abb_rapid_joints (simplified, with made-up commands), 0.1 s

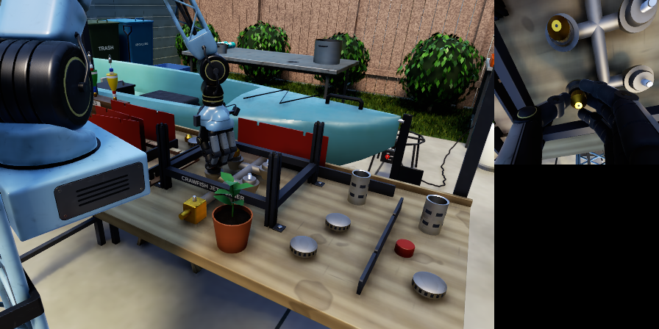R joints -46 40 -33 127 53 27 63, 543 153 95, 1 1 -100, -6 -100 -1, 24, tips 0 -21 176, 30 13 176, 0 26 178, -30 14 176. Torso joints 669. Base. Camera -96 -614 544, 65 63 -42, 71 -71 3
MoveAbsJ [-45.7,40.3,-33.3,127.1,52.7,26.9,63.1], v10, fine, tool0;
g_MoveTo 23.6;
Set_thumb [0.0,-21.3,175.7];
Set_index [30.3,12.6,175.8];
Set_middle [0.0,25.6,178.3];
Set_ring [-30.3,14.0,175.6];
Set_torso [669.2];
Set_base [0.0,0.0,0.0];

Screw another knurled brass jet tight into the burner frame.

MoveAbsJ [-49.8,42.5,-38.3,126.9,57.9,30.2,83.2], v200, fine, tool0;
g_MoveTo 8.9;
Set_thumb [0.0,-13.0,172.6];
Set_index [30.3,12.5,175.8];
Set_middle [0.0,8.3,173.4];
Set_ring [-30.3,14.2,175.7];
